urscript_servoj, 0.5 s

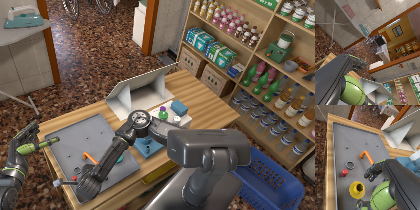R joints 84 -10 -101 92 58 -110 151, 406 91 104, 11 7 -99, 68 -73 3, 50, tips 15 14 124, 24 80 125, 6 80 125, -10 40 66, -22 39 60. L joints 43 58 -16 118 93 -47 92, 483 163 433, 7 -100 0, -97 -7 25, 96, tips 15 12 123, 21 -106 124, 4 -106 125, -13 -107 122, -28 -104 102. Torso joints 476. Base. Camera -7 330 1060, 38 -60 -71, -75 -65 15
servoj([1.4646, -0.1789, -1.7691, 1.6063, 1.0165, -1.9238, 2.6272]) # right
rq_move(121) # right
set_thumb([0.015, 0.014, 0.124]) # right
set_index([0.024, 0.080, 0.125]) # right
set_middle([0.006, 0.080, 0.125]) # right
set_ring([-0.010, 0.040, 0.066]) # right
set_little([-0.022, 0.039, 0.060]) # right
servoj([0.7480, 1.0125, -0.2756, 2.0534, 1.6219, -0.8198, 1.6085]) # left
rq_move(0) # left
set_thumb([0.015, 0.012, 0.123]) # left
set_index([0.021, -0.106, 0.124]) # left
set_middle([0.004, -0.106, 0.125]) # left
set_ring([-0.013, -0.107, 0.122]) # left
set_little([-0.028, -0.104, 0.102]) # left
set_torso([0.476])
set_base([0.000, 0.000, 0.0000])

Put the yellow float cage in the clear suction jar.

servoj([1.3880, -0.1505, -1.7470, 1.5962, 0.9201, -1.9382, 2.5845]) # right
servoj([0.7484, 1.0120, -0.2759, 2.0517, 1.6225, -0.8202, 1.6072]) # left
set_base([0.000, 0.000, -0.0001])
